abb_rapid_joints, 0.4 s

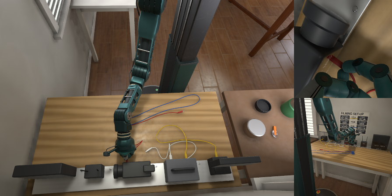R joints -61 19 82 27 -46 150, 297 507 60, 4 36 -93, -12 -92 -36, 15, tips 0 30 104, 7 4 149, -8 5 149. Torso joints 725. Base. Camera 255 649 967, -12 -44 -89, -98 20 3
MoveAbsJ [-61.0,19.5,82.4,26.7,-45.6,150.2], vmax, fine, tool0;
g_MoveTo 14.5;
Set_thumb [0.0,29.5,104.1];
Set_index [7.0,4.0,149.3];
Set_middle [-7.9,4.6,149.4];
Set_torso [725.2];
Set_base [0.0,0.0,0.0];

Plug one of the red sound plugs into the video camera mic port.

MoveAbsJ [-61.2,19.8,81.6,27.0,-44.8,149.9], vmax, fine, tool0;
g_MoveTo 7.4;
Set_thumb [0.0,29.4,105.2];
Set_index [3.3,1.9,144.4];
Set_middle [-3.2,1.9,143.8];
